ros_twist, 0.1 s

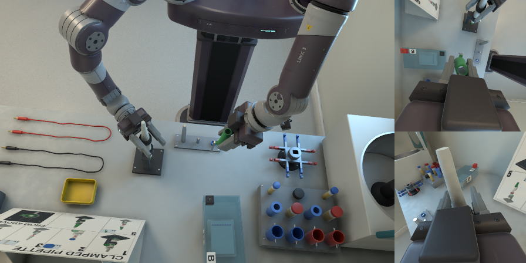R 427 -224 953, 67 72 -17, 74 -68 0, 48. L 461 -33 1106, -1 -43 -90, -100 1 0, 29. Base. Camera 830 -137 1809, -48 4 -88, -6 99 8

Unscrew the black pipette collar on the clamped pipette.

right_twist: {linear: {x: -0.051, y: -0.061, z: 0.009}, angular: {x: 0.00, y: 0.00, z: 0.00}}
right_gripper: {position: 0.048}
left_twist: {linear: {x: 0.000, y: 0.000, z: 0.000}, angular: {x: 0.00, y: 0.00, z: 0.00}}
left_gripper: {position: 0.000}
cmd_vel: {linear: {x: 0.000, y: 0.000}, angular: {z: 0.00}}
